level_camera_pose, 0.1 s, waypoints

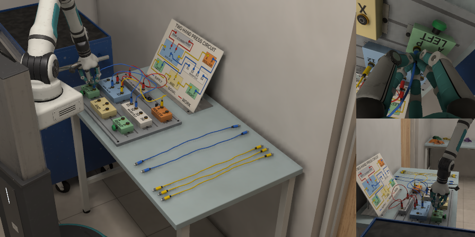R -403 1254 2212, 16 99 5, 5 -6 100, 5, tips 0 -12 147, 12 -4 148, 6 8 149, -6 8 150, -11 -4 148. Base. Camera 1346, 0 55 83, 100 0 0
R399813803516599505505494600005t500500500i500500500m500500500r500500500l500500500 B500500500

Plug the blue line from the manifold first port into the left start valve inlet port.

R399815803517598505504494600045t500536472i456514456m473464451r527463451l544515453 B500500499
